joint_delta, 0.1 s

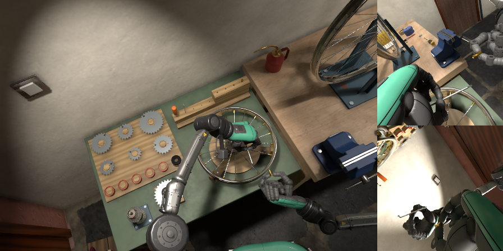R joints 71 47 -104 128 -61 -45 23, 444 36 270, 96 17 24, -18 98 0, 0, tips 17 35 106, 19 55 108, 6 44 65, -10 42 57, -22 41 52. L joints 107 32 -113 66 -28 68 117, 537 86 244, -20 -12 -97, -11 99 -10, 0, tips 18 -38 106, 19 -51 108, 7 -45 65, -10 -43 57, -22 -42 52. Torso joints 330. Base. Camera 246 221 1181, 40 6 -91, -12 -99 -11

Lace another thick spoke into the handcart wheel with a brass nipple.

R500501499503499499498500t501504499i501496498m500500500r500500500l501499501 L502503500506500498502500t501496498i500503498m500500500r500500500l501501500 B501500500
